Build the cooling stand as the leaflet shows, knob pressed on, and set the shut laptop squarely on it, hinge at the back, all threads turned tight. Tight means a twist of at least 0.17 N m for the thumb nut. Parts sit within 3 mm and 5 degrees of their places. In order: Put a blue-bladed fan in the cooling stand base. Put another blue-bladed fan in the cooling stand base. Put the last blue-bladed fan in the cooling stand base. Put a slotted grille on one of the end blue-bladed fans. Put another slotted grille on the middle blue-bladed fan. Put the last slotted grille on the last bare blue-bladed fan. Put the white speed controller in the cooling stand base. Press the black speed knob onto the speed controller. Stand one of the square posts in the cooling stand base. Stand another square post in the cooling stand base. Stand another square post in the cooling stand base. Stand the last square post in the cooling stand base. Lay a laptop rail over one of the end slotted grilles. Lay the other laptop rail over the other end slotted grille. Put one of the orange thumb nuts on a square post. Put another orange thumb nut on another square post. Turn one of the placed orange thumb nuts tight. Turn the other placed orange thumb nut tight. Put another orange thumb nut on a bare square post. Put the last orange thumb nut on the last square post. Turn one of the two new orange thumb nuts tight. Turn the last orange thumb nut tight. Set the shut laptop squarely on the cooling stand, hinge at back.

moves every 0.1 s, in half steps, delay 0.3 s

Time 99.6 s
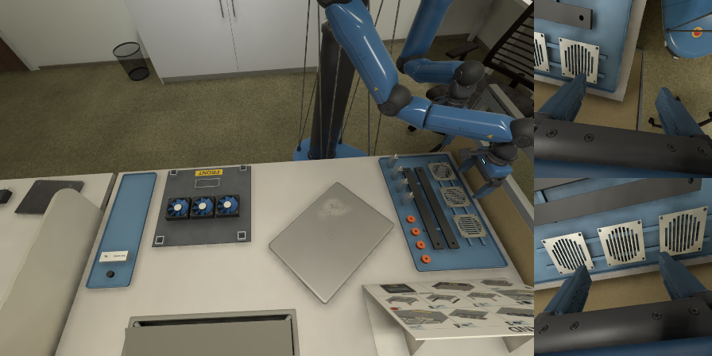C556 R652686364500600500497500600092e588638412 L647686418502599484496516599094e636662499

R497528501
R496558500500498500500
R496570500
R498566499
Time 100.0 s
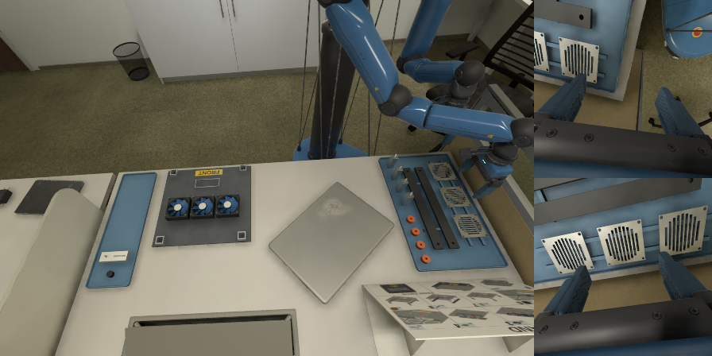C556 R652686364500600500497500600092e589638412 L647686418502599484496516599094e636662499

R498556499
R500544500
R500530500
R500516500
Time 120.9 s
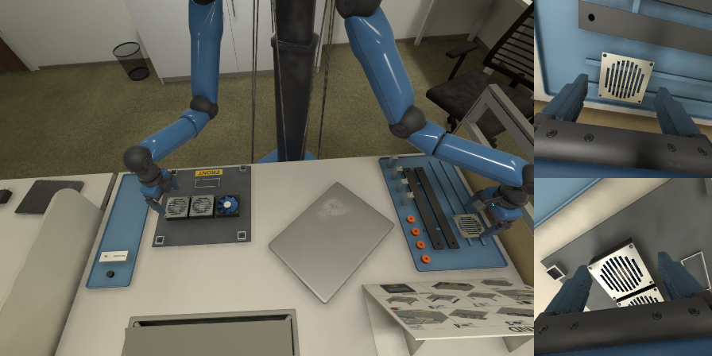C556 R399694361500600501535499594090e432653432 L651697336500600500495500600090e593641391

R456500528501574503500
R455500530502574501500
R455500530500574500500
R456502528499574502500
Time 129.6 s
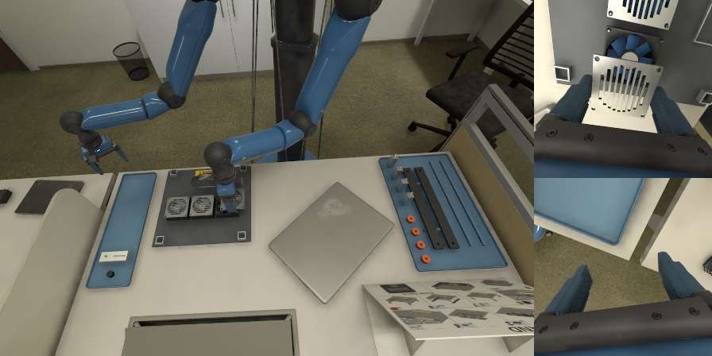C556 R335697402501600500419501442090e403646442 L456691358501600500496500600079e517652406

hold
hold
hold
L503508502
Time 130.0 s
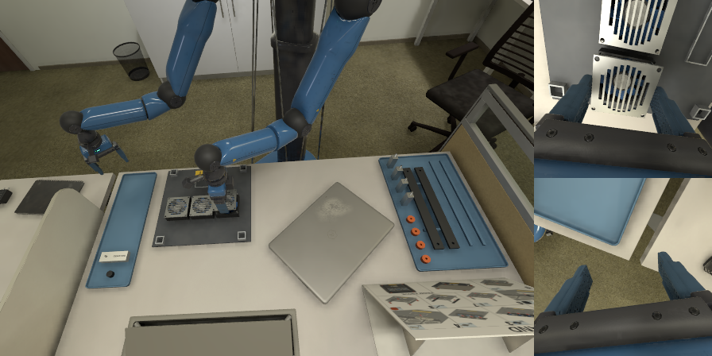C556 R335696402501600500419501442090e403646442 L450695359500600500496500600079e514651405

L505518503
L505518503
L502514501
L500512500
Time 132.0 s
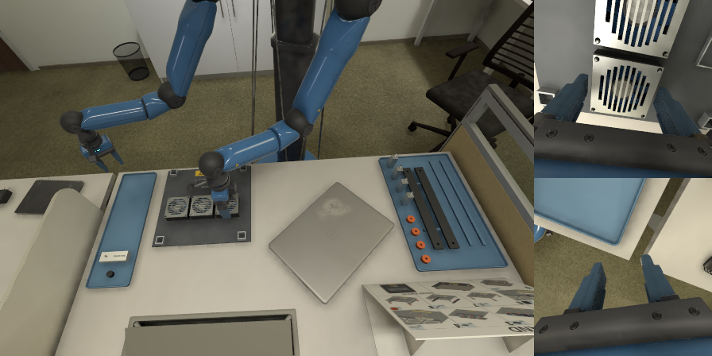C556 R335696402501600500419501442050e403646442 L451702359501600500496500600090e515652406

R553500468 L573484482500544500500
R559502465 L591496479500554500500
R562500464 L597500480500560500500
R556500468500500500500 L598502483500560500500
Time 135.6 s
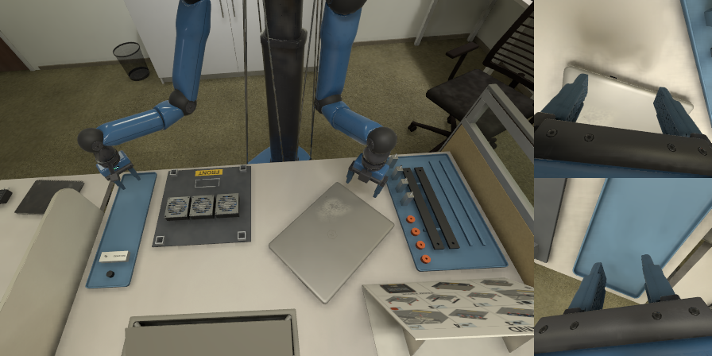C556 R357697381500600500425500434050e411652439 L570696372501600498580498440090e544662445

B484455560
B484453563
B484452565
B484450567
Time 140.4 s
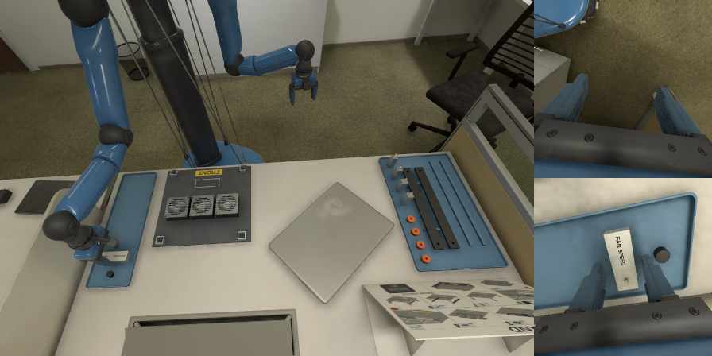C556 R359705315500600499504499400050e366648395 L527696486502600499596498526090e453662511

R500502500
hold
hold
R500498500500500500460
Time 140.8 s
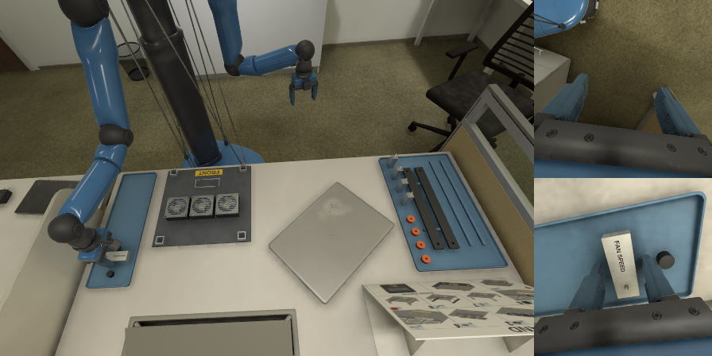C556 R359708315500600499504499400050e366648395 L527696486502600499596498526090e453662511

R500498500500500500460
R500500500500500500460
R500500500
R500500500500500500463
hold
R500494500
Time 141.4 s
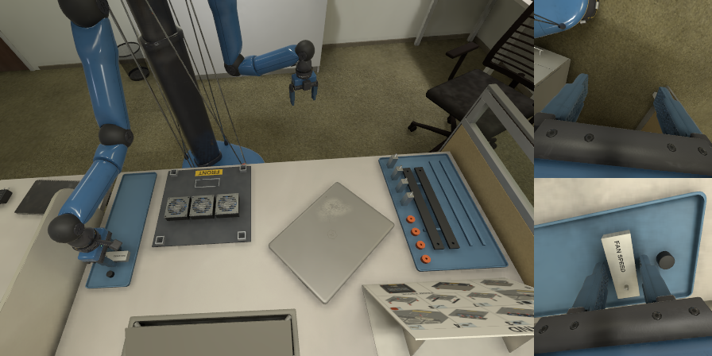C556 R359708315500600499504499400037e366648395 L527696486502600499596498526090e453662511

R504474505
R511452513
R533454535
R555468557
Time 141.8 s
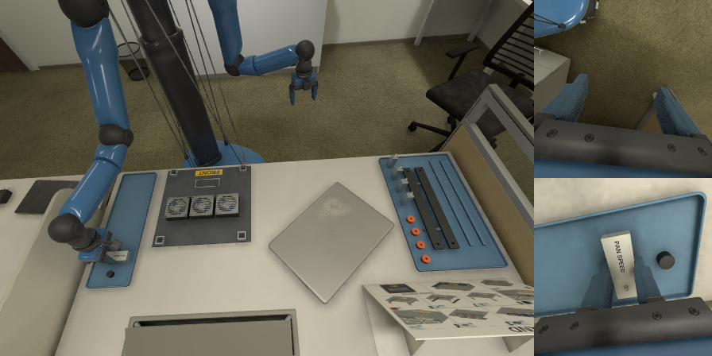C556 R359708315500600499504499400031e366648395 L527696486502600499596498526090e453662511

R568474570
R574476573
R573478574
R573478574
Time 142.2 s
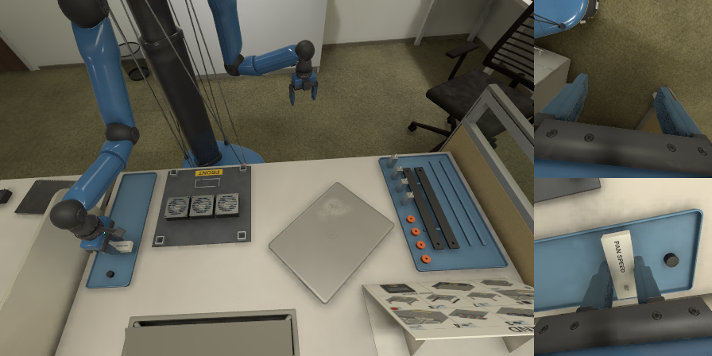C556 R366699323500600499504499400031e369652402 L527696486502600499596498526090e453662511

R574484573497498498500
R575492574493498496500
R574496575495500497500
R574498575497500498500
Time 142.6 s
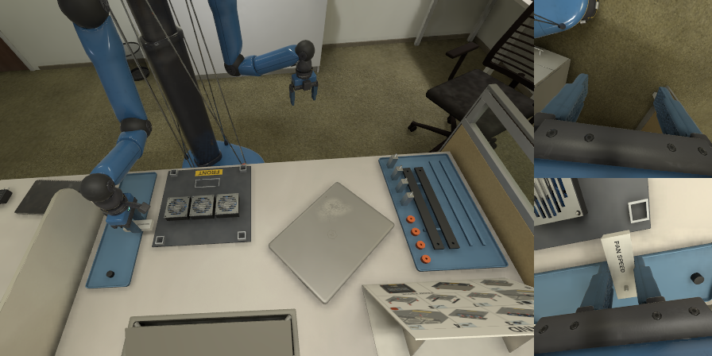C556 R382693339499600499504499400031e373658416 L527696486502600499596498526090e453662511

R574500575498500496500
R576500576
R576502576500500496500
R574504575502498497500
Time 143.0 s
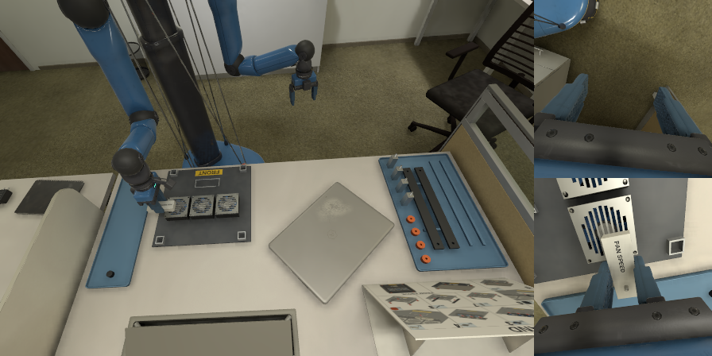C556 R398692355501600494505494400031e374661430 L527696486502600499596498526090e453662511

R573512574505498499500
R571520573509500501500
R562522564508500502500
R551522552507500504500
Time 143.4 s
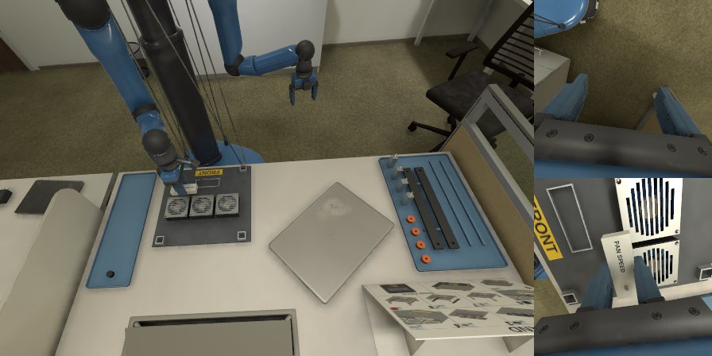C556 R415692372503600493505493400031e373662439 L527696486502600499596498526090e453662511

R529526530505500503500
R509528512503500502500
R501520503
hold
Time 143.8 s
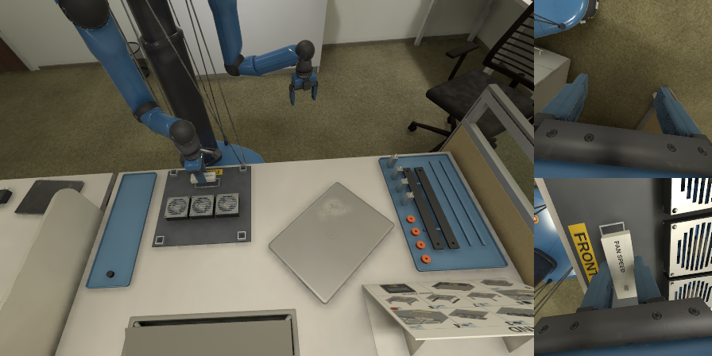C556 R428697386501600498506498400031e373662440 L527696486502600499596498526090e453662511

hold
hold
R492508498500502500500
R486516496
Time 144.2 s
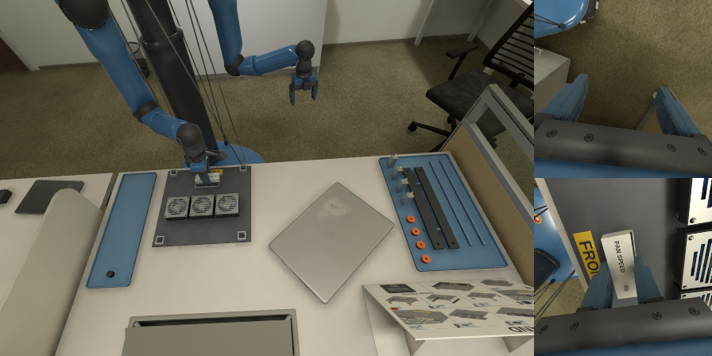C556 R429701387500600500506500400031e373662441 L527696486502600499596498526090e453662511

R489518498500502500500
R496514500
R500512500
R500512500
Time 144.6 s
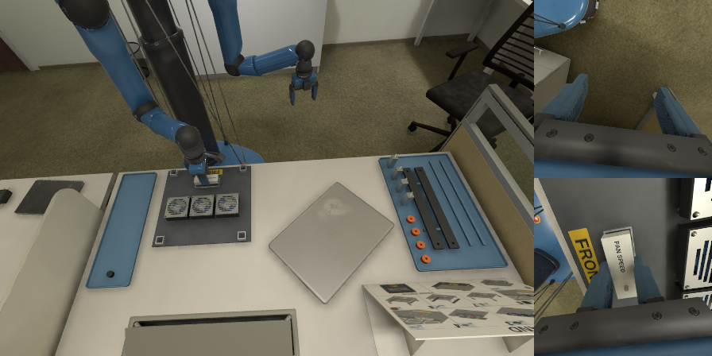C556 R428703387500600500505500400031e372662441 L527696486502600499596498526090e453662511

R500512500
R500510500
R500506500
hold
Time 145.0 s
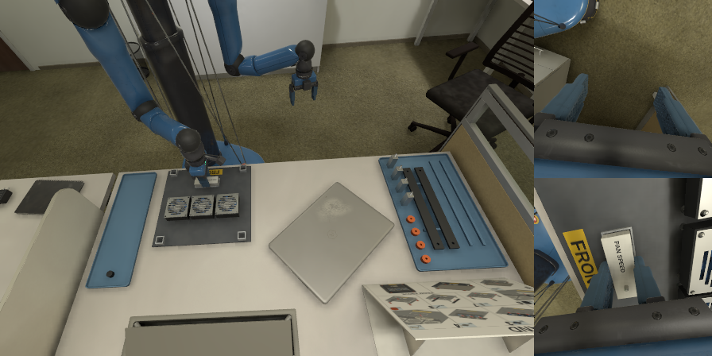C556 R427706387500600500504500400031e371662442 L527696486502600499596498526090e453662511

hold
R500502500500500500513
hold
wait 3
R500500500
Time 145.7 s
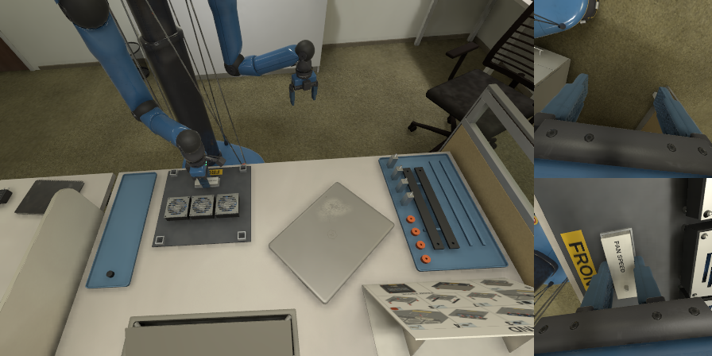C556 R427707387500600499504499400031e371662442 L527696486502600499596498526090e453662511

R500484500
R500462500
R491450488498500499500
R473450466498500496500
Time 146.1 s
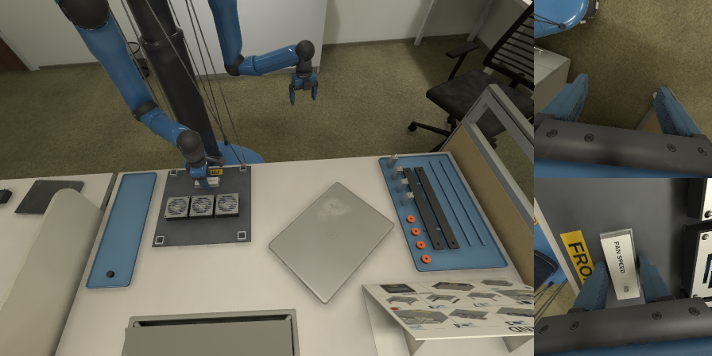C556 R427708387500600500504500400044e371662442 L527696486502600499596498526090e453662511

R457460447498500496500
R446476434497500498500
R440488428496500500500
R436494426
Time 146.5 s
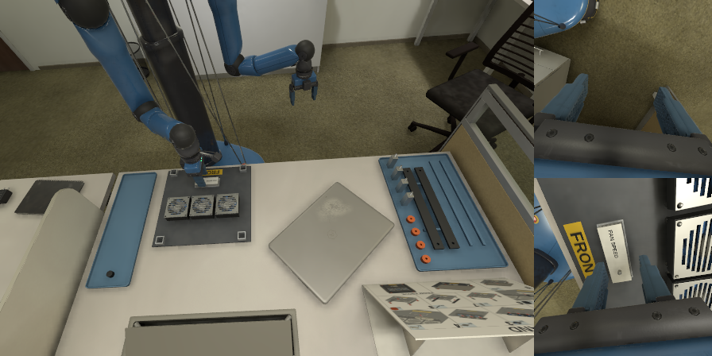C556 R425698383501600498504498400044e372662441 L527696486502600499596498526090e453662511

R436498426499500502500
R438500427501500503500
R436500426502500504500
R436500426502500504500
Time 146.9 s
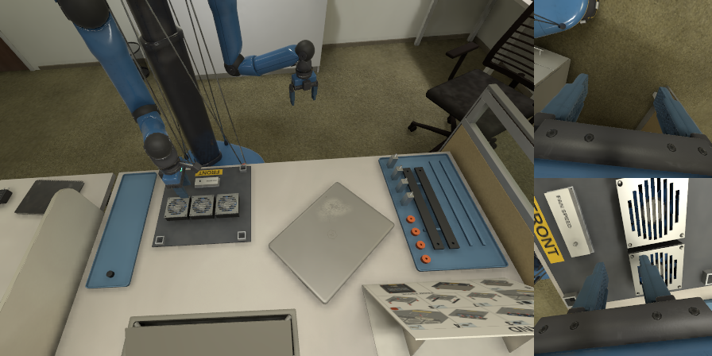C556 R412694368503600496504496400044e374662436 L527696486502600499596498526090e453662511

R436502426502500504500
R438504427502500504500
R438506427
R438506427
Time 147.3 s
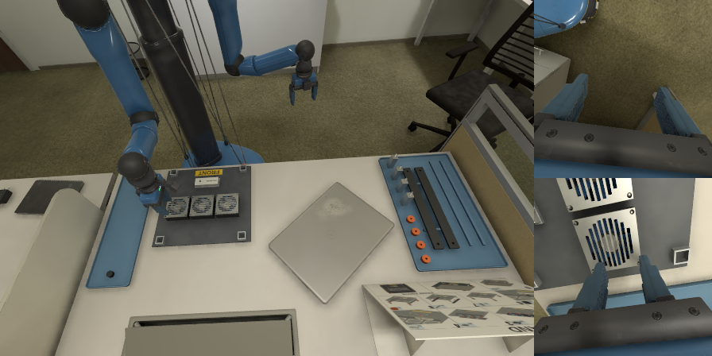C556 R398694352501600498504498400044e375660425 L527696486502600499596498526090e453662511

R438506427500500500500
R438506427
R438508427
R438508427
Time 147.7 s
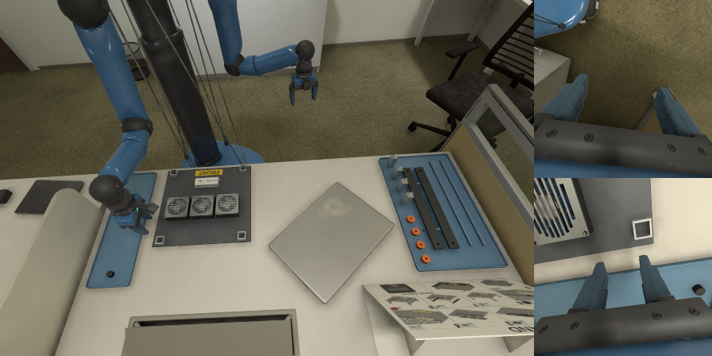C556 R384696335500600500504500400044e374657412 L527696486502600499596498526090e453662511

R438506427
R438506427
R444506433
R452504442
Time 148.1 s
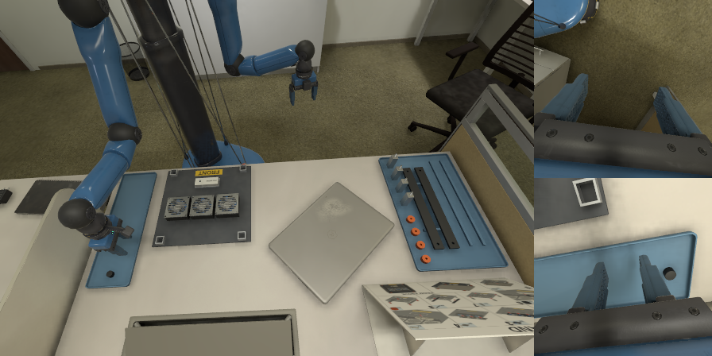C556 R370697319500600501504501400044e370650398 L527696486502600499596498526090e453662511

R467502460
R487500483
hold
R502500501
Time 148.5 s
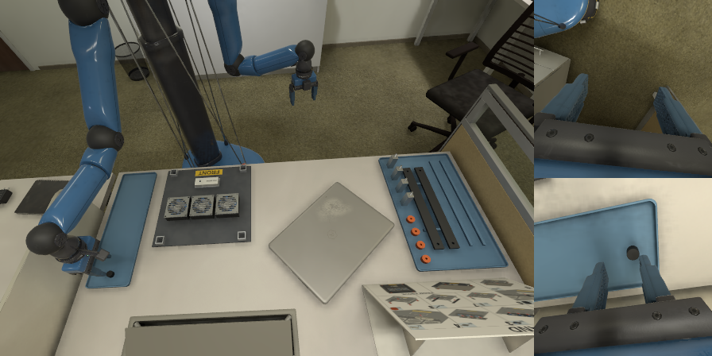C556 R358699304500600501504501400044e365639383 L527696486502600499596498526090e453662511

hold
R507504500500500500494
R522510499500498500500
R524516498
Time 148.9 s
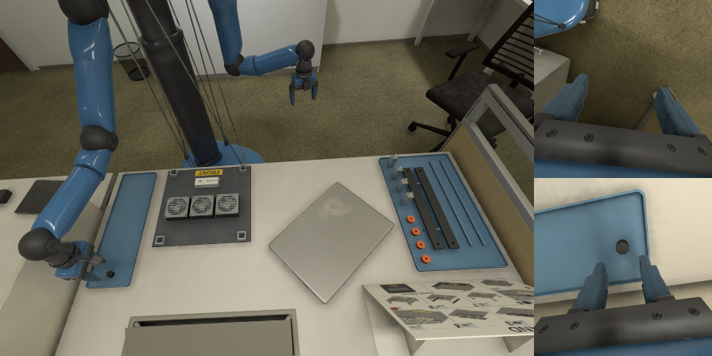C556 R356699302500600500504500400044e364637381 L527696486502600499596498526090e453662511

R513524498
R503528499
R499528502
R499524502
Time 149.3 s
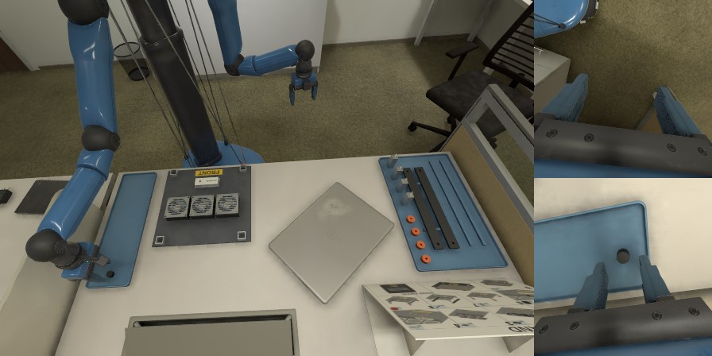C556 R359701302500600500505500400044e365637381 L527696486502600499596498526090e453662511

R500520500
R501512498
R500504500
hold
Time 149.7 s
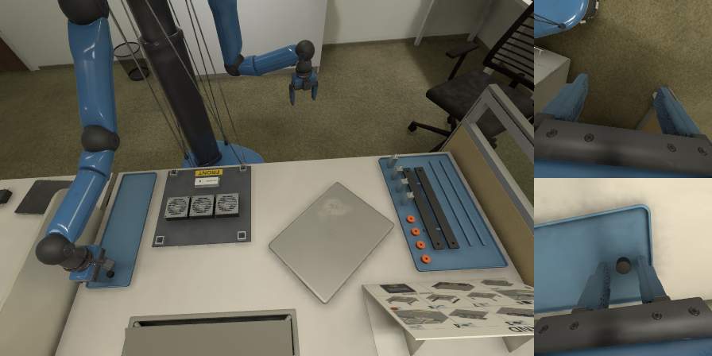C556 R360707302500600500505500400038e365637381 L527696486502600499596498526090e453662511

hold
R500500500500500500462
hold
R500498500
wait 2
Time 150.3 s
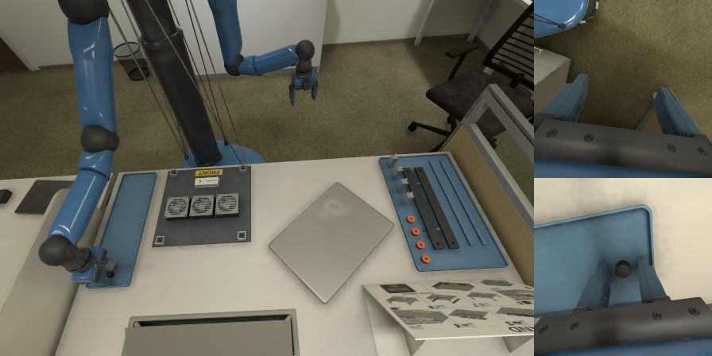C556 R360709302500600500505500400038e365636380 L527696486502600499596498526090e453662511

hold
hold
hold
R501486503
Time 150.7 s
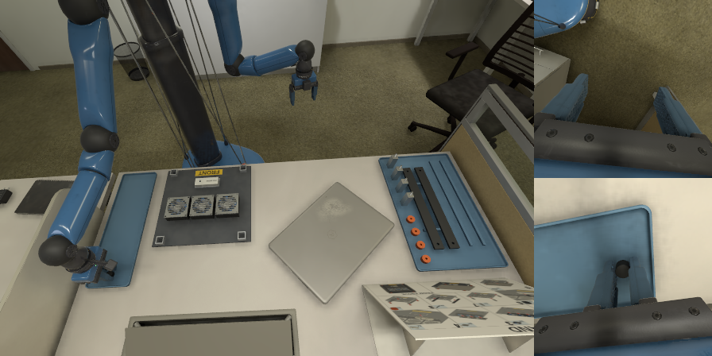C556 R360709302500600500505500400019e365636380 L527696486502600499596498526090e453662511

R503464506
R515458522
R533468547
R547478566
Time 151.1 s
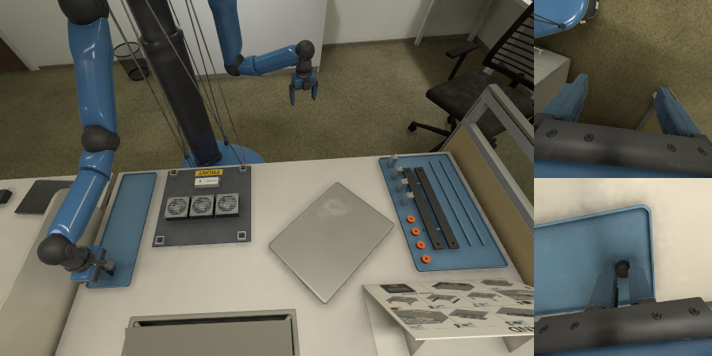C556 R360707302500600500505500400019e365637381 L527696486502600499596498526090e453662511

R554482575
R556486579
R555488580
R555486580
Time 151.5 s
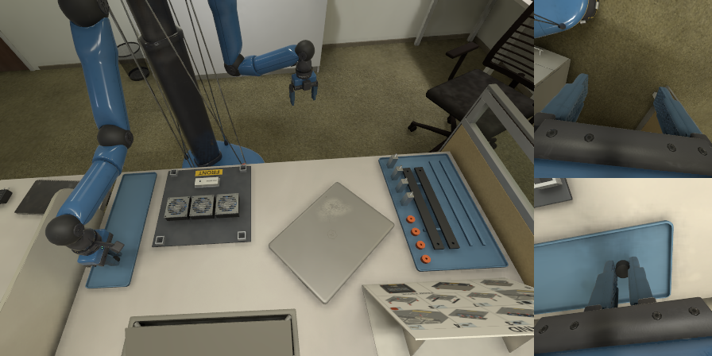C556 R367700313500600499505499400019e368646391 L527696486502600499596498526090e453662511

R555486580
R556486579
R556486579500500500500
R556490579497500498500
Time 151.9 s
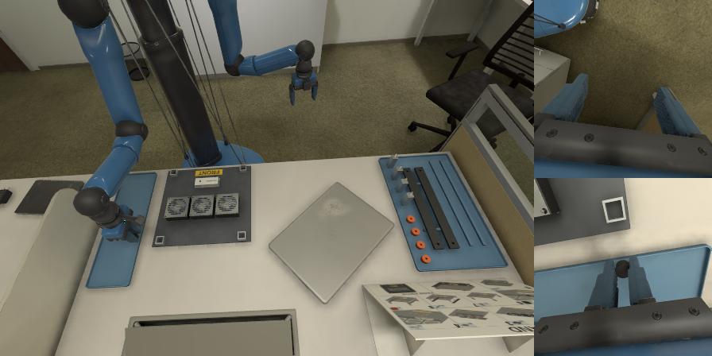C556 R380696330500600499505499400019e373654407 L527696486502600499596498526090e453662511

R556492579495500497500
R558496580495502497500
R558498580
R556500579499500497500
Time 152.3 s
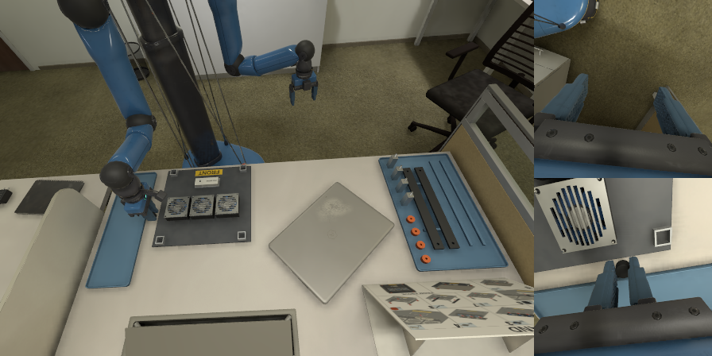C556 R392694348500600497505497400019e375659422 L527696486502600499596498526090e453662511

R556502579
R556502579500500496500
R554500578
R551500571502500497500
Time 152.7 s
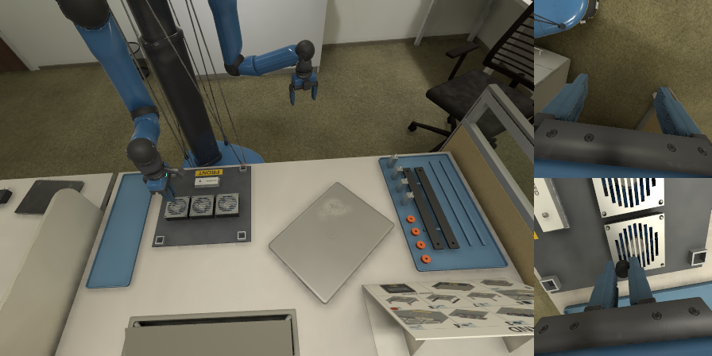C556 R404693366502600494504494400019e373662436 L527696486502600499596498526090e453662511

R545502563
R532510544504500500500
R513522521507500504500
R501524505509500505500
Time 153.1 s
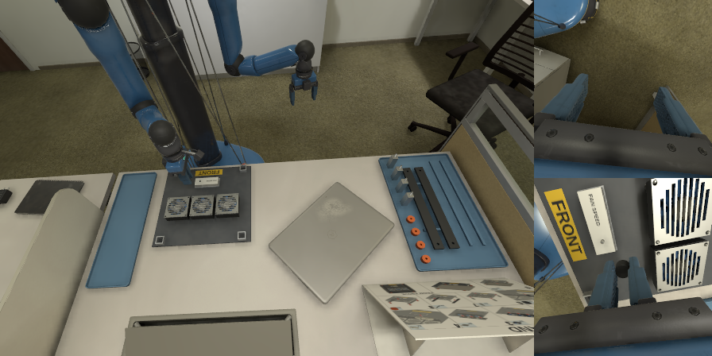C556 R416693382504600494504494400019e369662445 L527696486502600499596498526090e453662511

hold
R500502500
hold
hold
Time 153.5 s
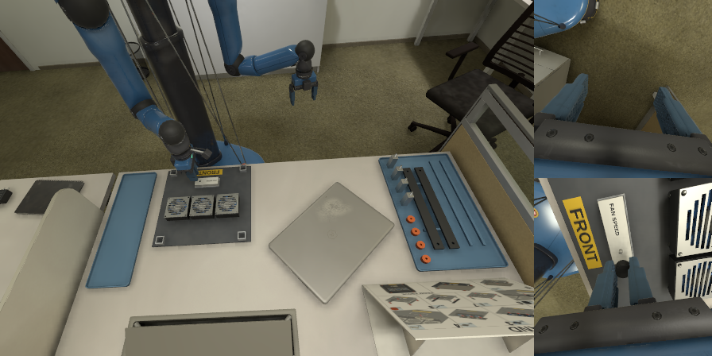C556 R418697386501600499504499400019e368662445 L527696486502600499596498526090e453662511

R512508503
R523516504
R517516503
R507512500500500500500
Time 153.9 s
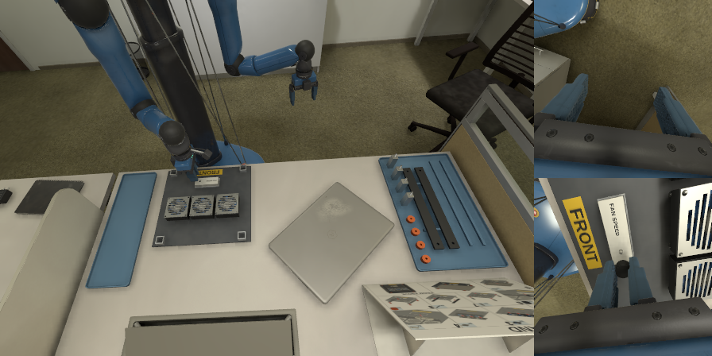C556 R419697386501600499504499400019e369662445 L527696486502600499596498526090e453662511

R500512500
R498512499
R498512499
R500512500
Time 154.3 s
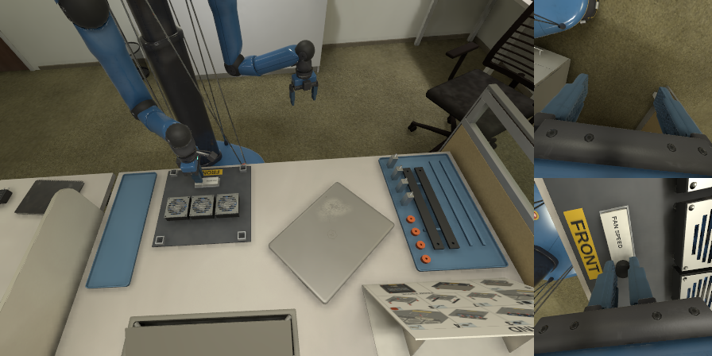C556 R422701387501600499504499400019e369662444 L527696486502600499596498526090e453662511

R500512500
R500510500
R500514500
R500518500
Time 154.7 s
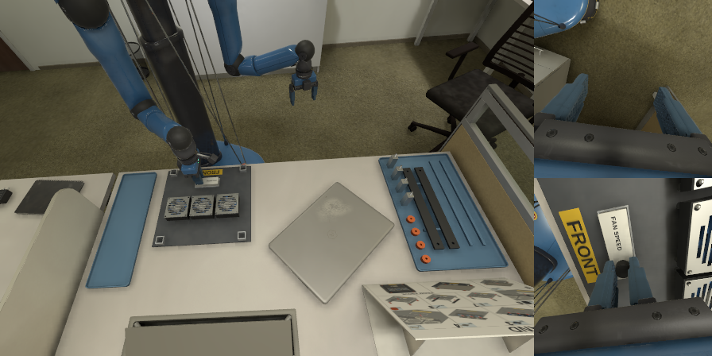C556 R422703387501600499504499400019e369662445 L527696486502600499596498526090e453662511

R500520500
hold
hold
hold
hold
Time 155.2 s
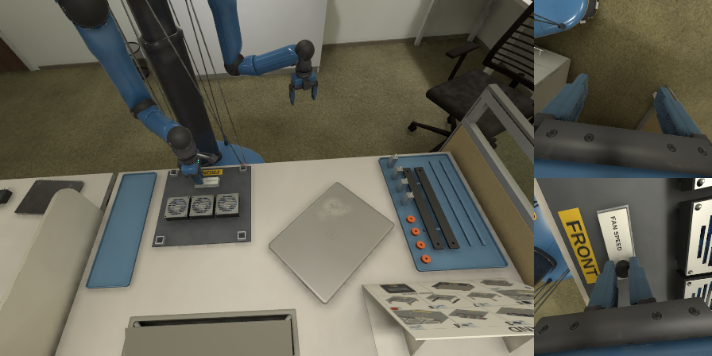C556 R422704387501600499504499400019e369662445 L527696487503600499596498526090e453662511

R500512500
R500502500
R500498500
R500494500
R499492502
hold
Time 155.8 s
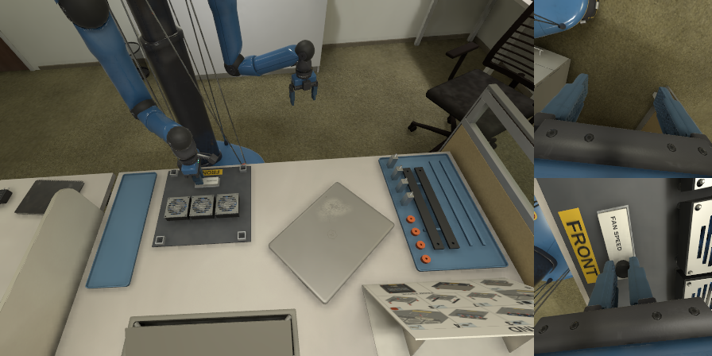C556 R422704387501600499504499400019e369662445 L527696486502600499596498526090e453662511

hold
hold
R500506500
R500510500
